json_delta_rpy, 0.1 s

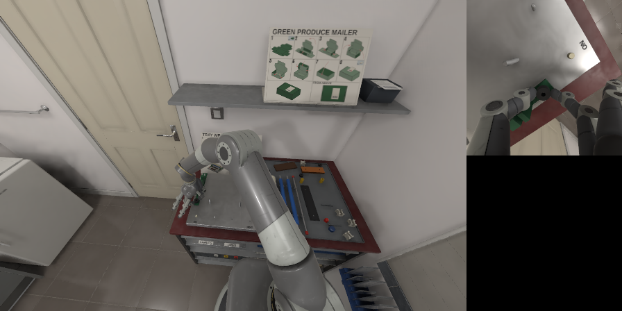R 477 432 67, -2 0 -100, -74 67 1, 25, tips 0 -27 176, 30 118 163, 0 22 178, -30 121 160. Base. Camera 22 165 891, 72 7 -69, 10 -99 0

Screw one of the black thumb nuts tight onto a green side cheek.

{"arm": {"position": {"x": -0.4, "y": 0.5, "z": -0.1}, "rotation": {"roll": -0.3, "pitch": 0.0, "yaw": -10.2}, "grip": 0.05, "thumb": {"thumb_x": 0.0, "thumb_y": 3.2, "thumb_z": -1.0}, "index": {"index_x": 0.0, "index_y": -3.8, "index_z": 3.2}, "middle": {"middle_x": 0.0, "middle_y": -5.2, "middle_z": -2.0}, "ring": {"ring_x": 0.0, "ring_y": -2.9, "ring_z": 2.1}}}
